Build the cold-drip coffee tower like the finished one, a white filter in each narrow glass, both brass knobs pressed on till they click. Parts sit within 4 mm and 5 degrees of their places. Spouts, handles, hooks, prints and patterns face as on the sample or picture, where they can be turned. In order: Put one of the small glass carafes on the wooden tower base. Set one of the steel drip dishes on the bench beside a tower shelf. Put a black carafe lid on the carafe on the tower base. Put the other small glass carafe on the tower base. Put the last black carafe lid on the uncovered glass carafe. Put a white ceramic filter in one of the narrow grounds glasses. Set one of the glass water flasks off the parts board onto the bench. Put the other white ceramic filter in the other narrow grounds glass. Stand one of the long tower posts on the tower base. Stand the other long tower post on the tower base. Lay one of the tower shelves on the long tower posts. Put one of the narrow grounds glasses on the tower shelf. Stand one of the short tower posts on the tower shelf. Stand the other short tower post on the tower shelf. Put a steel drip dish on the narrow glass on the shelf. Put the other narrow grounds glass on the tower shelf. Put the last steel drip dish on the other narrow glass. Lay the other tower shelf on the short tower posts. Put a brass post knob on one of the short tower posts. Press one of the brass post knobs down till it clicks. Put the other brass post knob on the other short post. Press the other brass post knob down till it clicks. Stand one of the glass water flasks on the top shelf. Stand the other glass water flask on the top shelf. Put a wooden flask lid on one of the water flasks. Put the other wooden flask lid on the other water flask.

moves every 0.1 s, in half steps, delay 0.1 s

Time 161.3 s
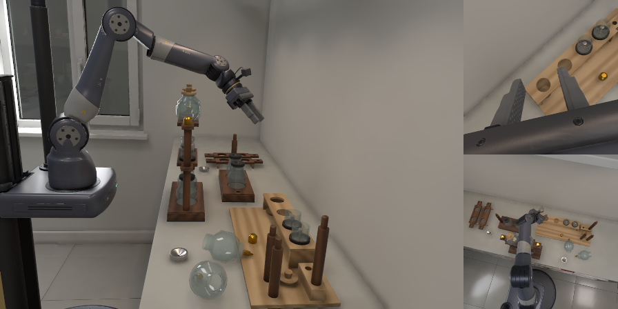C516 R526554544566569471460500408043e413484536

R524528394499512497500
R523528391499512497500
R523528391499512497500
R523528391499512497500
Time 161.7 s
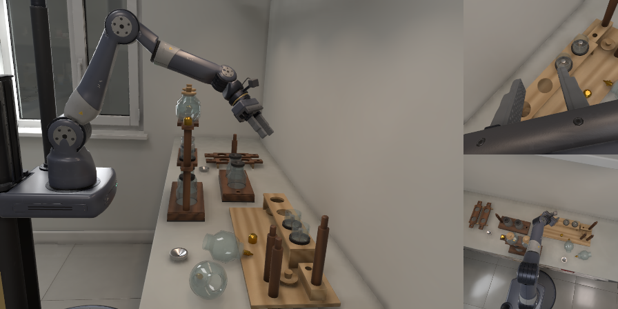C516 R532560521564568464452500412043e418486530

R525528392498512499500
R524528394498512499500
R521528395499512497500
R523526391499512497500
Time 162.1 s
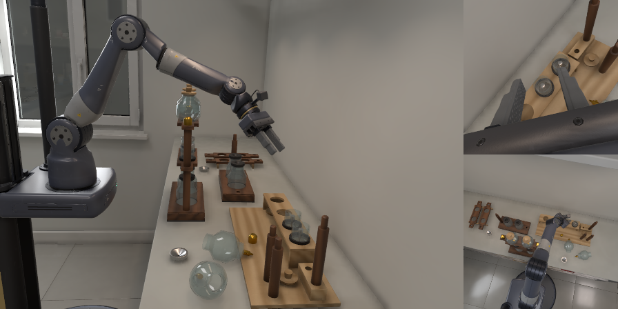C516 R538567498561567458444499417043e426490523

R523526391499512497500
R522528393499512497500
R523528396499512497500
R523526398499512497500
